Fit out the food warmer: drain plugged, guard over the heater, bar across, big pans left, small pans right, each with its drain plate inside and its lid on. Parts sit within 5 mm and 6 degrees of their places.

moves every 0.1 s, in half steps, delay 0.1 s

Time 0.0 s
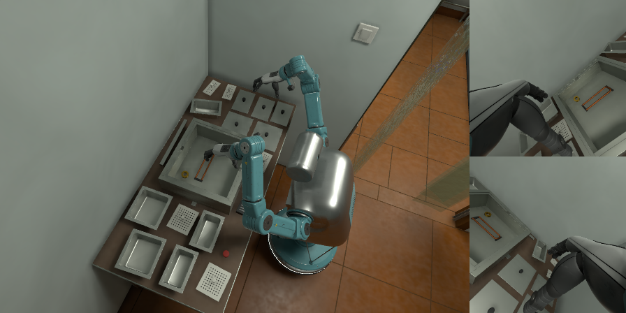C558 R555766505500600500406500533096t515488623i521606624m504606625e613772529 L504759404500600500594500467096t515512623i521394624m504394625e538762346

hold
R500498500 L500496500
R503490500e503492497 L503490500e496496505
R504480498e505482497 L504480498e496492507
R504472498e507474495 L504472498e498484509
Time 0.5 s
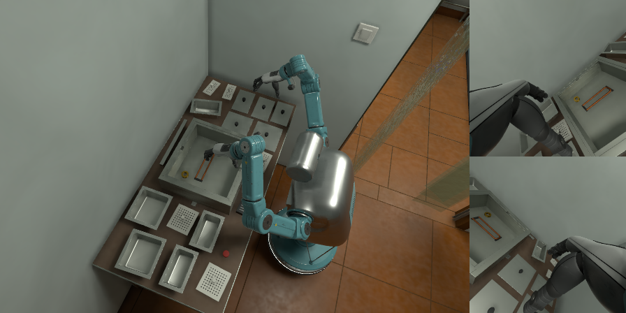C558 R555764505500600500406500533096t515488623i521606624m504606625e614771529 L504757404500600500594500467096t515512623i521394624m504394625e538762347

R503466497502500501500e505468494 L504464498e503474508
R501458498e507460492 L503458500502500501500e508466509
R503450500e502456489 L503450500e511462512
R503444500e499454486 L501446498e515458519
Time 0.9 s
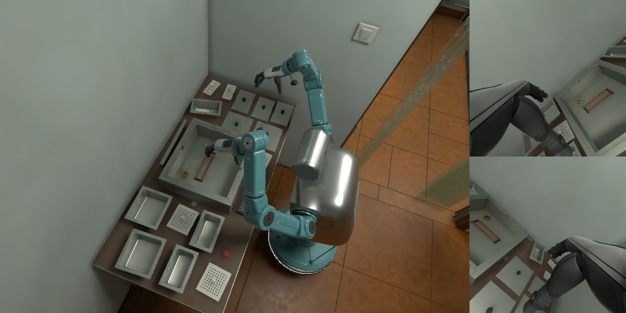C558 R556756505499600501406499533096t515488623i521606624m504606625e615764527 L505749404499600501594501467096t515512623i521394624m504394625e539756349

R500450500e501458487 L500452500e515460516
R500458500e502462491 L500458500499500502500e514462512
R500460500e504464493 L500460500e513462509
R500462500e505464494 L502460501e513462506
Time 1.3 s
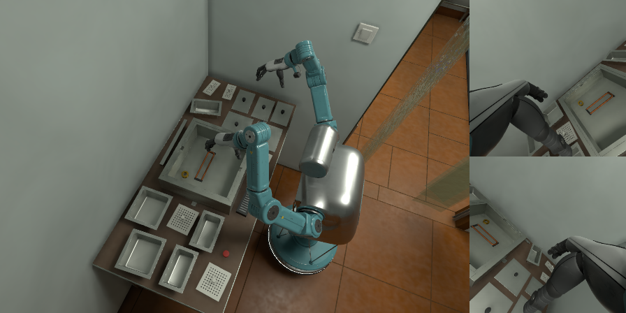C558 R556745505500600500406499533096t515488623i521606624m504606625e615755524 L505738404499600501594501467096t515512623i521394624m504394625e542748352

R500460500e505462494 L500460500e513462506
R500456500e504460493 L500456500e515460508
R500454500e504458490 L500454500e516458509
R500458500e504460493 L500458500e515458508
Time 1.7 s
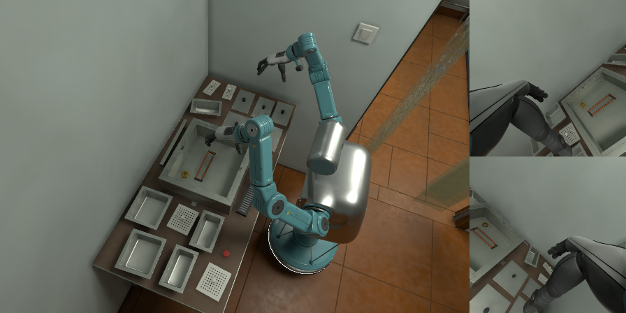C558 R556736505500600500406499533096t515488623i521606624m504606625e616746522 L505729404499600501594501467096t515512623i521394624m504394625e545739354

R500458500e504460493 L500458500e515458508
R500456500e504458490 L499456502e518456510
R500456500e502460491 L499456502e518458510
R500456500e502460491 L498458499e516458509
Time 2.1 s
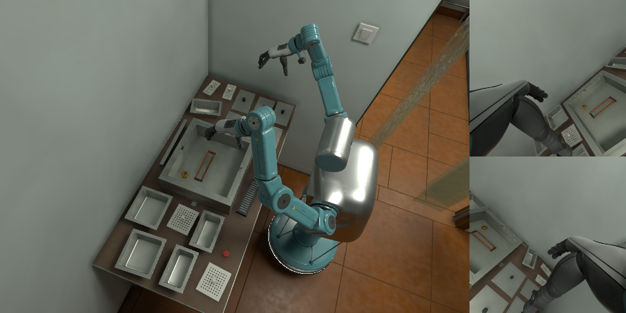C558 R556727505500600501406499533096t515488623i521606624m504606625e616737520 L505720404499600501594501467096t515512623i521394624m504394625e548730356

R497458500e504460493 L500458500e515458508
R498458499e504460493 L500458500e516456509
R499456502e502460491 L499456502e519456511
R499460502e502462491 L497460500e516458512
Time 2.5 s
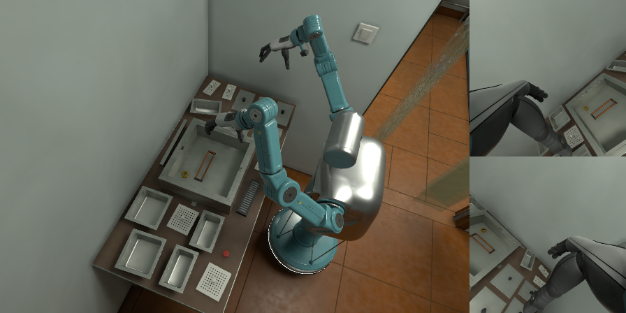C558 R556718505500600500406499533096t515488623i521606624m504606625e617728518 L505711404499600500594501467096t515512623i521394624m504394625e552721358

R497464500e502464494 L499464502e513462509
R500462500e502464494 L498462499e515460508
R500460500e501462493 L500460500500500500500e516458512
R500458500e501460490 L499458502e519456514
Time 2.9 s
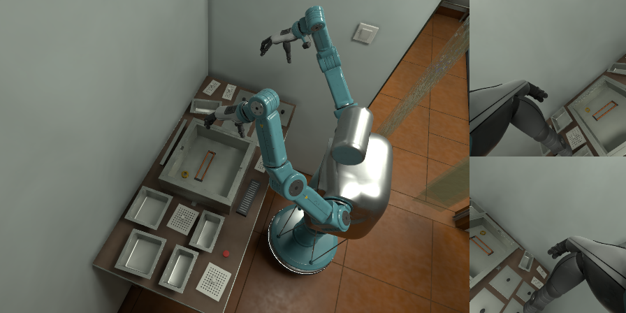C558 R556710505500600501406499533096t515488623i521606624m504606625e617720516 L505703404499600500594501467096t515512623i521394624m504394625e555712360

R497460500e501460490 L499458502e519454514
R497460500e502462491 L499460502e519454514
R497462500e501462493 L497462500e519456514
R499460502e499462492 L497462500500500500500e522454517
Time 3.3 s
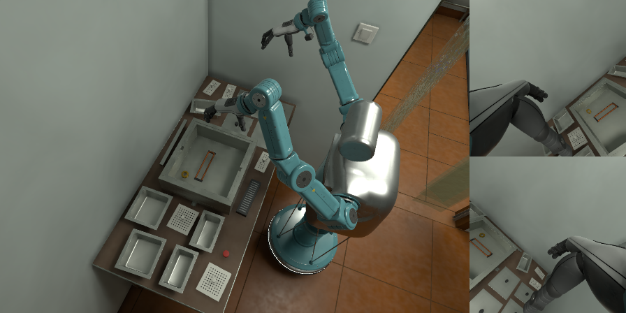C558 R555701505500600500406499533096t515488623i521606624m504606625e617712514 L505694404499600500594501467096t515512623i521394624m504394625e559702363

R499462502e499464492 L497462500e522454517
R497466500e501466496 L499466502e515460510
R497474500498500499500e503470500 L499474502500500500500e498472499
R497484500e502480501 L496484502e494482498
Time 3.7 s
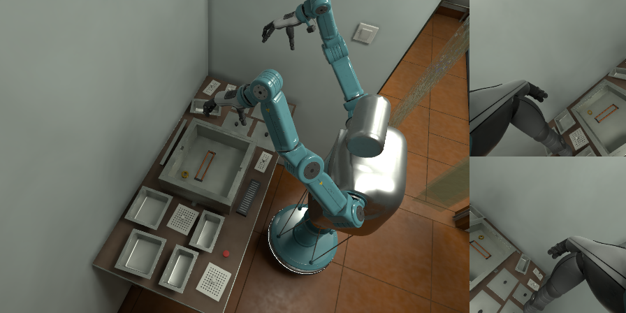C558 R555693505500600500406500533096t515488623i521606624m504606625e617704512 L504687404500600500594500467096t515512623i521394624m504394625e564693366

Le496492502
hold
hold
hold
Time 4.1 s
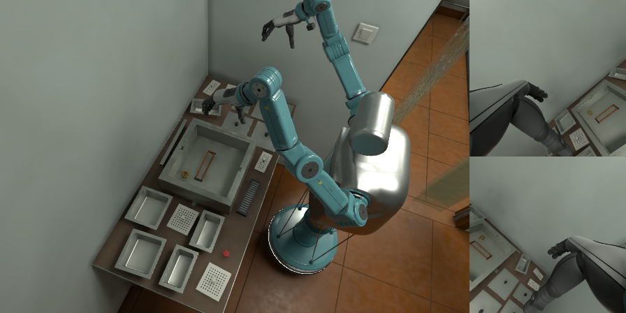C558 R555692505500600500406500533096t515488623i521606624m504606625e618702513 L503686404500600500594500467096t515512623i521394624m504394625e563691366

hold
R500498500
R499504502 L498504499500502500500t500497501i500503501m500503500
R492524503502500501500e510512516 L493522486501506498500t500492501i500508501m500509500
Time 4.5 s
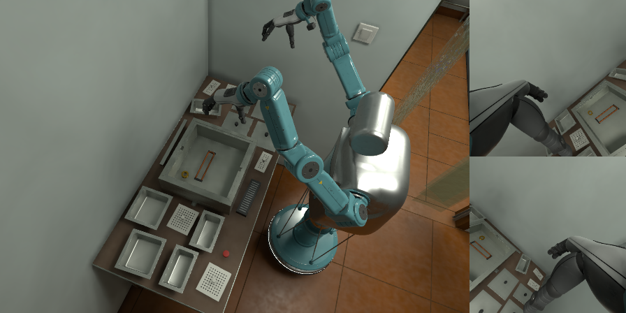C558 R555692505500600500406500533096t515488623i521606624m504606625e618702512 L504685404500600500594500467096t515512623i521394624m504394625e563691366

R485550505502500504500e521524531 L487542473504512498500t500488501i500511501m500512500e437556435
R475576505502500504500e520544541 L476566458507520498500t500488500i500512500m500512500e430576415
R466594505500500506500e511558542 L470582450508524497500t500489500i500511500m500512500e440586408
R464604505500500506500e508564539 L465588446511526496500t500488500i500511500m500512500e454586407
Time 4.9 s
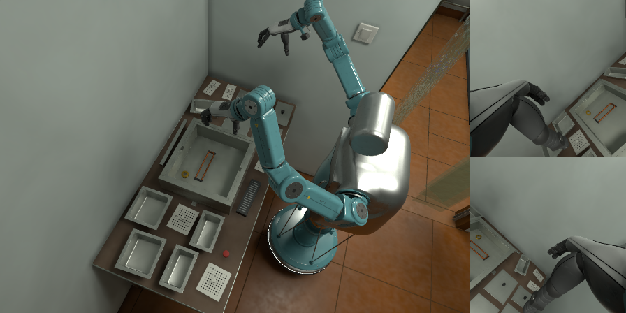C558 R551704506498600501406497533096t515488623i521606624m504606625e620707518 L500696398500600504590501457075t515498624i521408626m504408625e552702354

R465604507502500507500 L464590444512528495500t500487500i500511500m500512500e466584417
R468604509502500507500 L462590443514528496500t500495500i500502500m500501500e475586428
R470606513502500507500 L464588444513526498500t501482498i500510499m500505499
R474608517502500507500 L465588446511526499500t500498500i500504500m500504500
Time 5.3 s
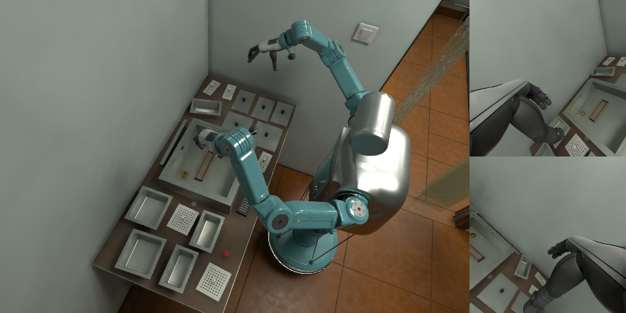C558 R543727508493600503406492533096t515488623i521606624m504606625e623720526 L492715387504599512580504440054t515487624i521418626m504418625e544720336

R482608521502500507500 L469590447510528501500t500496500i500504500m500503500
R486606525502498507500 L475592446510528501500t499505500i500499500m500502500
R491606529502498507500 L481592446509526502500m500501500
R498608533502500507500 L486592446506528502500t500502500e518560452
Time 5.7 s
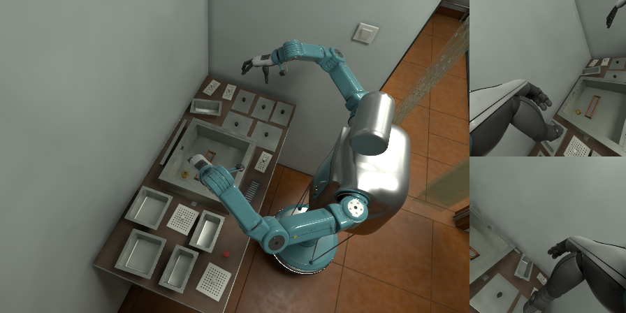C558 R539750513488599505406487532096t515488623i521606624m504606625e628733531 L487734376506598518566510426045t515482624i521423625m504422625e543736325

R501608535502500507500 L496594446505528504500e518552452
R503606537502500507500 L505594449502528504500
R504604535502500507500e542532510 L512594450500528506500
R504604532 L521594452498528506500
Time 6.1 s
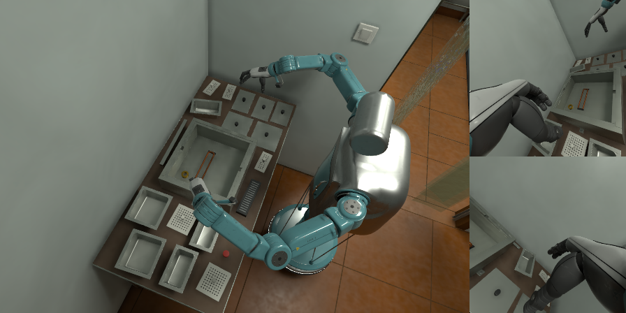C558 R539773520483598506407482532096t515488623i521606624m504606625e636743534 L486754365507598520549514414046t515484624i521423625m504422625e547748315

R503602527502500504500 L528592453496528507500
R501596517 L535592456495528506500
R499588510 L540590458493526505500
R499570504 L544588459492526506500
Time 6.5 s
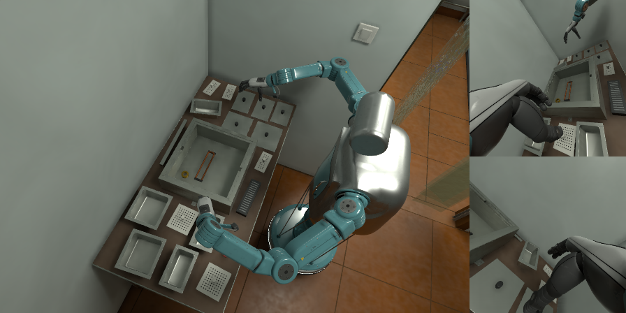C558 R539794525481598507407480532096t515488623i521606624m504606625e641750535 L493774355505599515530513406046t515484624i521423625m504422625e554759306

R500550503 L548588460489528506500
R500526500 L550588461490528505500
R500510500 L548588463490526505500
L544590464490526505500
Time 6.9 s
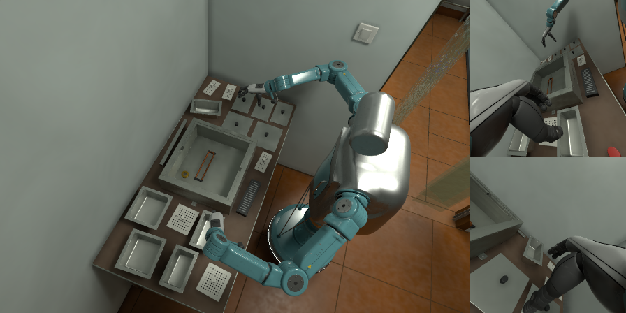C558 R539803525481598507407479532096t515488623i521606624m504606625e641754534 L503793346503600508511508401046t515484624i521423625m504422625e564765297

L539594468492526503500
L531594474493524502500
L524592479494518500500
L517590483494510500500
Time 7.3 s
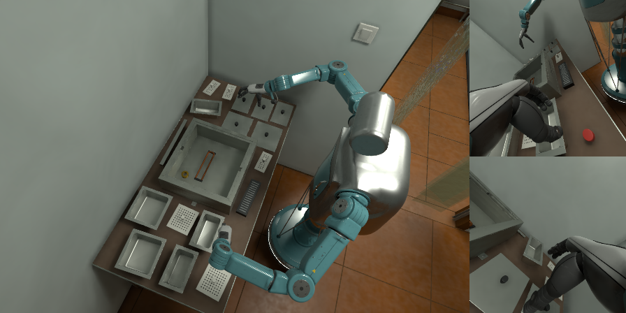C558 R539803525481598507408479532096t515488623i521606624m504606625e641754534 L510812339501600502493502400046t515484624i521423625m504422625e571769292

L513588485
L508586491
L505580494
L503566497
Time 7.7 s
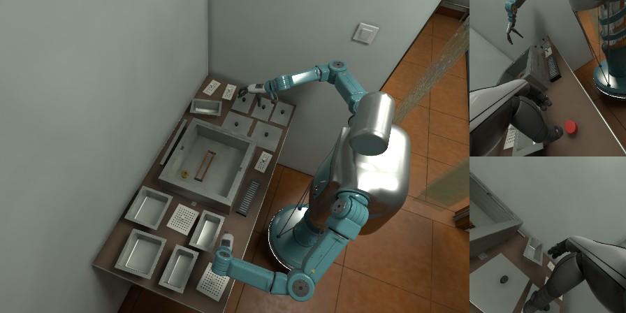C558 R539803525481598507408479532096t515488623i521606624m504606625e641754534 L513831337501600500490500401046t515484624i521423625m504422625e573774293

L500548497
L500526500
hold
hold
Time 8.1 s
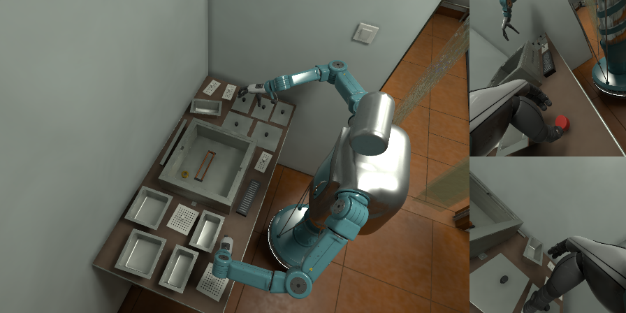C558 R539803525481598507408479532096t515488623i521606624m504606625e641754534 L513840336501600500490500401046t515484624i521423625m504422625e574779296

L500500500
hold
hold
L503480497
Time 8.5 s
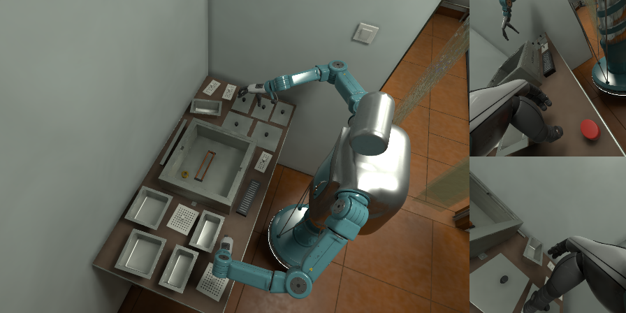C558 R539803525481598507408479532096t515488623i521606624m504606625e641754534 L513840336500600500490500401046t515484624i521423625m504422625e574779296

L507464492
L513476479
L518502470
L514524478
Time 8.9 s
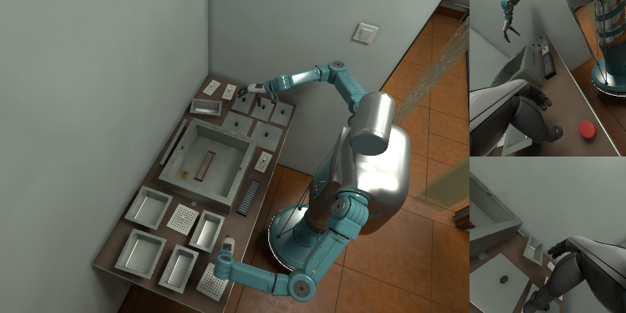C558 R539803525481598507408479532096t515488623i521606624m504606625e641754534 L515835333500600500490500401046t515484624i521423625m504422625e575776293

L505532494500500503500
L500522500
L500508500500500500500
hold
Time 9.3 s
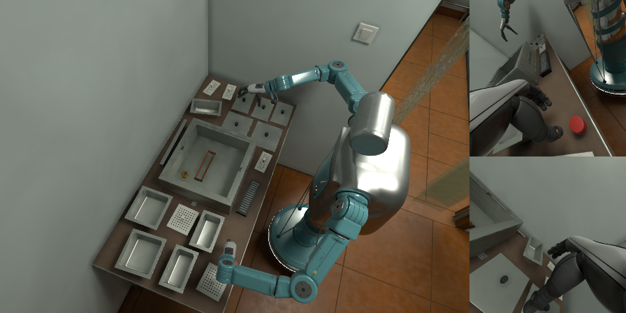C558 R539803525481598507408479532096t515488623i521606624m504606625e641754534 L516840332499600500490500401046t515484624i521423625m504422625e577777292

hold
L505478494
L513460485
L525472469
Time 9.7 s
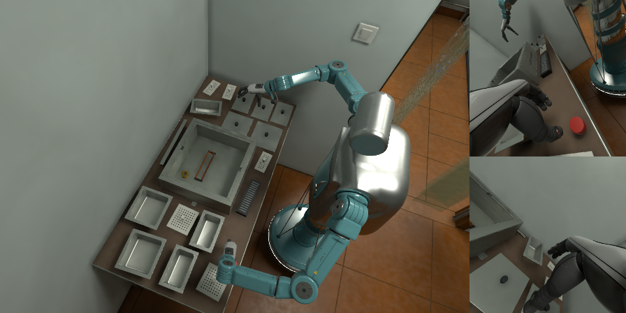C558 R539803525481598507407479532096t515488623i521606624m504606625e641754534 L517837331500600500490500400046t515484624i521423625m504422625e578776291

L534500458
L525522469
L511532488
L501526498
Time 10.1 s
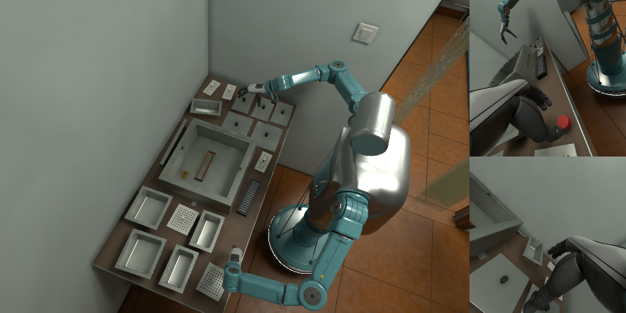C558 R539803525481598507408479532096t515488623i521606624m504606625e641754534 L522838324500600500490500400046t515484624i521423625m504422625e582771286

hold
L500500500498500499500
hold
hold
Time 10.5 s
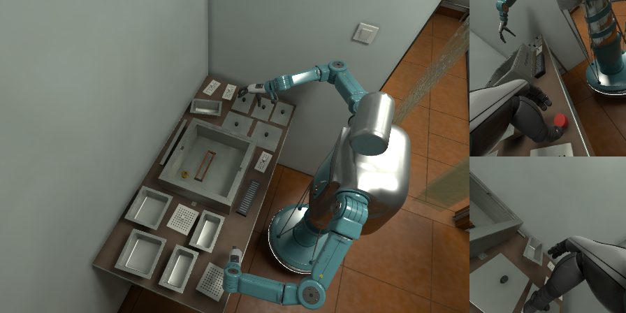C558 R539803525481598507408479532096t515488623i521606624m504606625e641754534 L522840324500600500490500400046t515484624i521423625m504422625e582773287

hold
L499522502
L499540502502500501500
L500542503
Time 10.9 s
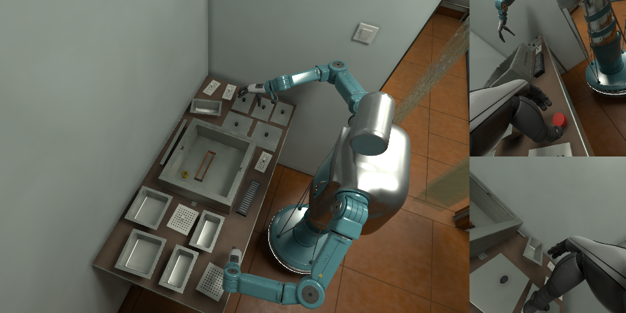C558 R539803525481598507408479532096t515488623i521606624m504606625e641754534 L522843324500600500490500401046t515484624i521423625m504422625e582774287

L500532500
L500518500
hold
hold
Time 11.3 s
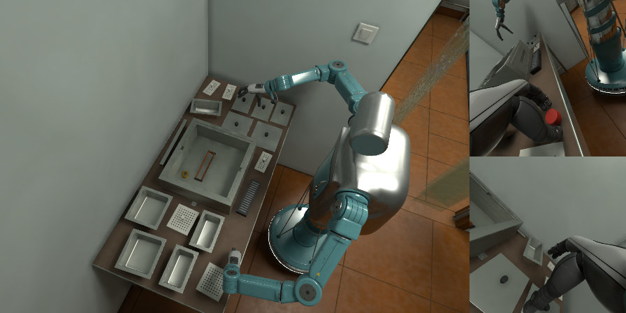C558 R539803525481598507408479532096t515488623i521606624m504606625e641754534 L522849325500600500490500400046t515484624i521423625m504422625e582778290

Lt500497500i500502500m500502500
Lt500495500i500505500m500505500
hold
Lt500496500i500504500m500505500
Lt500497500i500504500m500505500
Lt500497500i500504500m500505500
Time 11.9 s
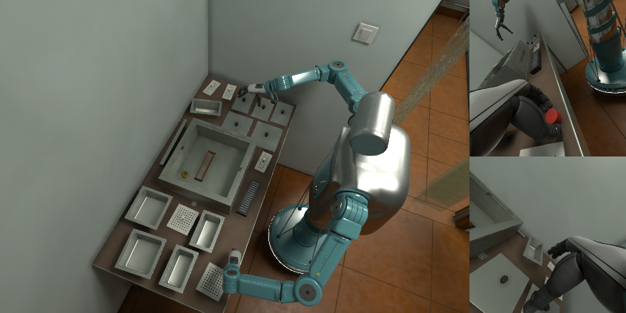C558 R539803525481598507408479532096t515488623i521606624m504606625e641754534 L522849325500600500490500400036t515479624i521428625m504428625e582778290

Lt500497500i500504500m500505500
Lt500496500i500504500m500505500
Lt500496500i500504500m500505500
Lt499496500i500504500m500505500
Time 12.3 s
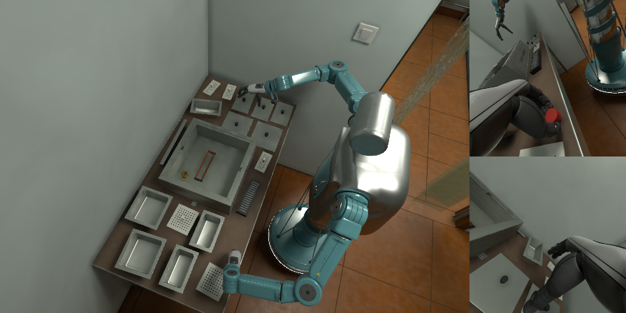C558 R539803525481598507408479532096t515488623i521606624m504606625e641754534 L522849325500600500490500400027t516475624i521432625m504434625e582778290

Lt499500500i500501500m499500500
Lt500494498i500503499m500501499
Lt501487497i500507498m500503498
Lt502483496i500509497m501505498
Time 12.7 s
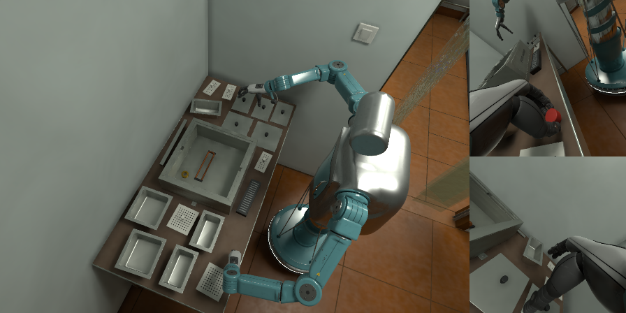C558 R539803525481598507408479532096t515488623i521606624m504606625e641754534 L522849325500600500490500400025t515475624i521434625m504436625e582778290

L499496502t502485496
L496478505500498500500t501485496i499511497m500506498
L488458508500492500500e499474486
L474450515497480503500
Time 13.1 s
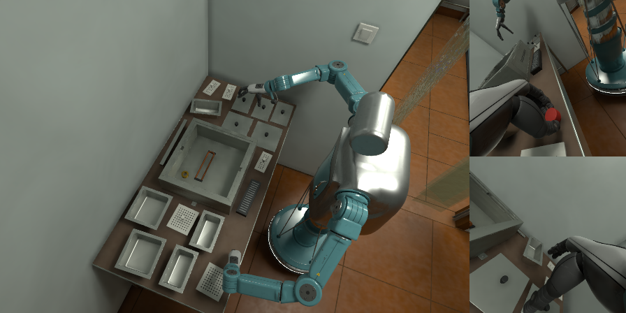C558 R539803525481598507408479532096t515488623i521606624m504606625e641754534 L522847325500600500491500400022t515473624i522434625m504436625e582777290

L462452520496468505500t502485496
L452454522496462507500
L448454523498462509500
L451454526498462509500
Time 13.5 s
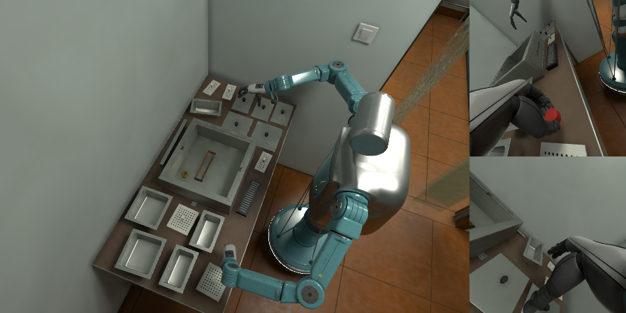C558 R539803525481598507408479532096t515488623i521606624m504606625e641754534 L514837328497600497511497401022t515473624i521434625m504437625e581772287

L455454527498462509500
L462456531501462508500
L470454535505462510500
L480454538508462509500
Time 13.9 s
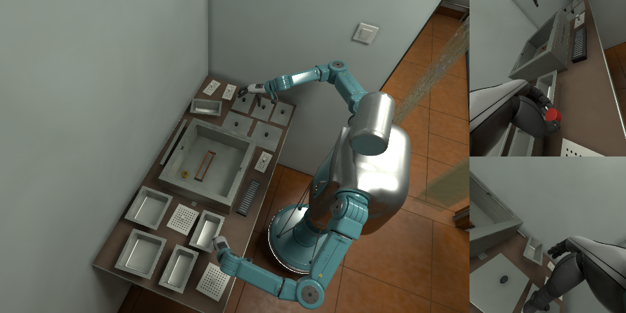C558 R539803525481598507408479532096t515488623i521606624m504606625e641754534 L504827334492600494538498408022t516473624i521434625m504437625e580769287

L490456542511462509500
L499458544512464508500
L506458548513464506500
L510456549517464504500
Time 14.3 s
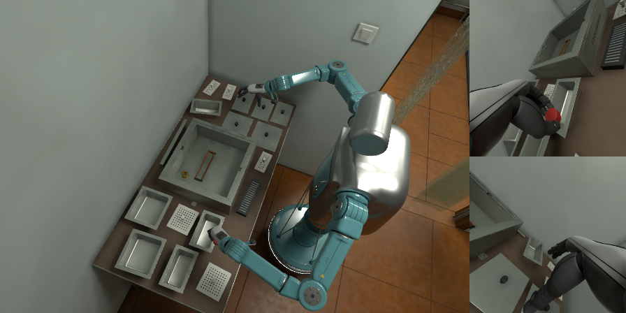C558 R539803525481598507408479532096t515488623i521606624m504606625e641754534 L501818343487599498561506421022t516473624i521434625m504437625e580766285

L515458550519464503500
L518460550517464502500
L517462547517466502500
L511468536513474501500
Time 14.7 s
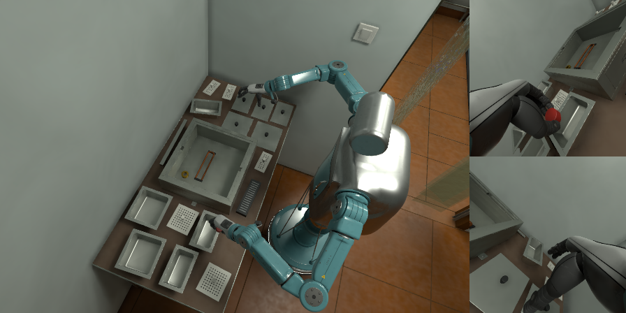C558 R539803525481598507408479532096t515488623i521606624m504606625e641754534 L504808354484599506579516441022t516473624i521434625m504437625e581767285

L505478525507480501500
L501488514
hold
L500500500500500500500
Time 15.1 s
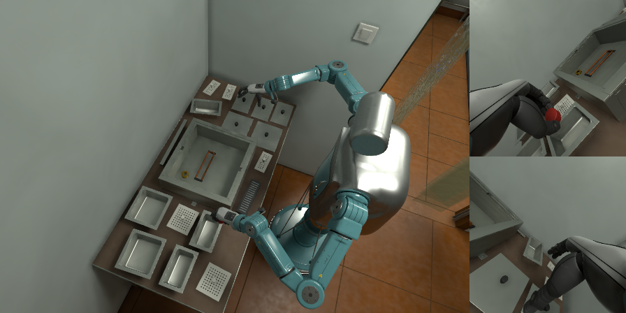C558 R539803525481598507408479532096t515488623i521606624m504606625e641754534 L506803360482598509587520455022t516473624i521434625m504437625e580772288

hold
hold
B500502496
B501510485
B503520469
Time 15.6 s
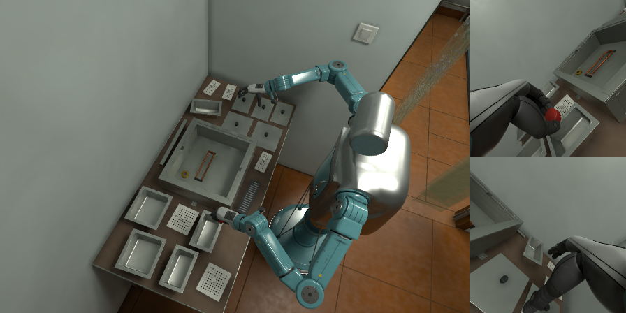C558 R539803526481598507408479532096t515488623i521606624m504606625e642754534 L505803360482598509587521455022t516473624i521434625m504437625e580772288

B505529454
B506536443
B507541436
B508543433
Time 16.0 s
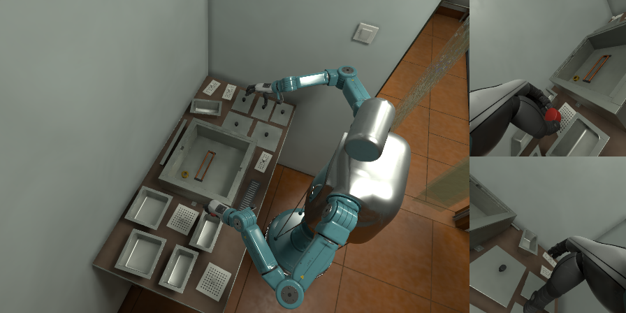C558 R551803528482598510413479544096t515488623i521606624m504606625e654754523 L496803369483598511580520444022t516473624i521434625m504437625e560772287

B508542434
B507538439
B505532449
B503524462
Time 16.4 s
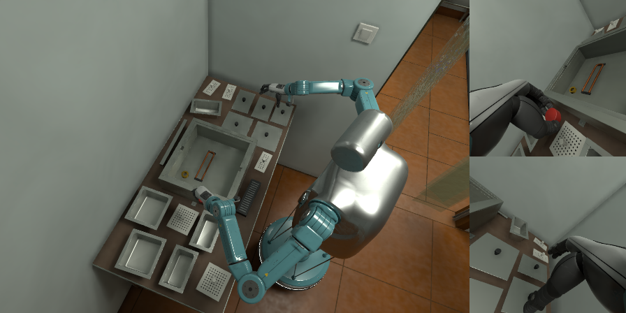C558 R569803529484598513423479561096t515488623i521606624m504606625e668754504 L482804384486598515567520429022t516473624i521434625m504437625e529772292

R502500501 B502514477
B501506490
B498507489
B495517475
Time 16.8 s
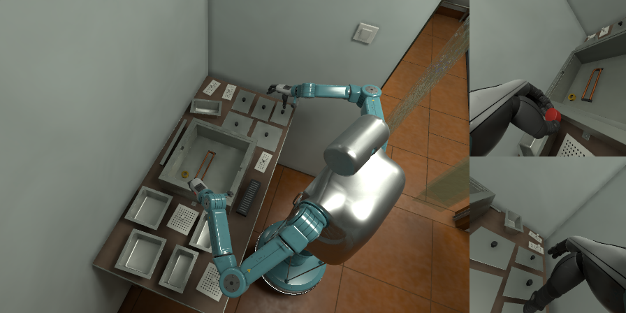C558 R576803529485598514428479567096t515488623i521606624m504606625e673754495 L478803391487598516561520424022t516473624i521434625m504437625e517772295

B493528458
B491537445
B490543437
B490546433
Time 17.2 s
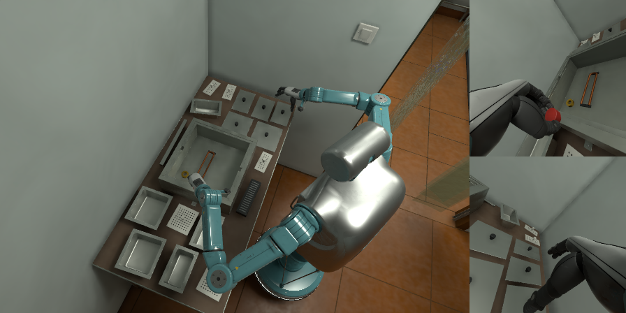C558 R590803524487598516437479575096t515488623i521606624m504606625e682754479 L476803398489598517552520417022t516473624i521434625m504437625e504772298

L498500499 B491545433
B491541439
B492534449
B494525461
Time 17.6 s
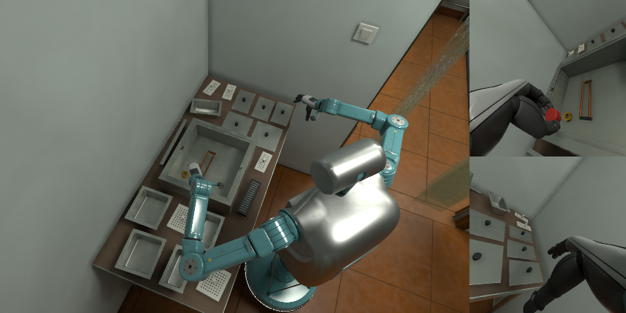C558 R610803511490598518453479586096t515488623i521606624m504606625e692754449 L474803411493598519534520408022t516473624i521434625m504437625e481772307

B497515476
hold
hold
hold
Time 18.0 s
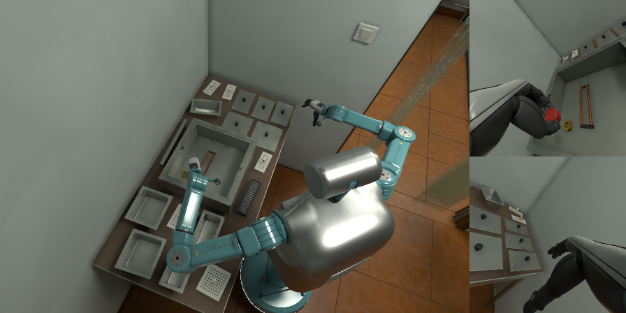C558 R618803505492598519460479589096t515488623i521606624m504606625e694754436 L474803416494598520527520406022t516473624i521434625m504437625e473772312

hold
hold
hold
hold
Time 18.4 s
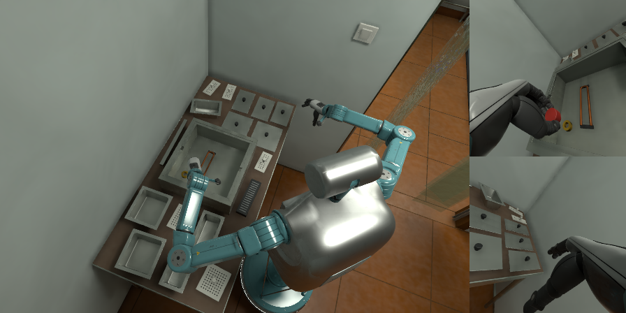C558 R618803505492598519460479589096t515488623i521606624m504606625e694754437 L474803416494598520527520406022t516473624i521434625m504437625e473772312

L489512512497506500500
L478526526493514499500t500485496m501504499
L467538538490522496500
L461546545489526498500
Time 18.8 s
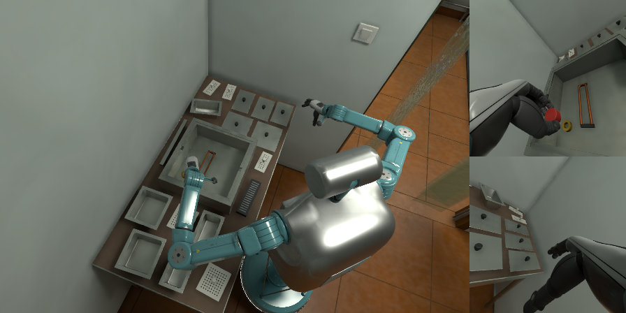C558 R618803505492598519460479589096t515488623i521606624m504606625e694754437 L471807419496599516521517404022t515473624i521435625m504436625e473773315

L455550551487528499500
L454552553487530499500
L458556548486530501500
L466560539487526502500
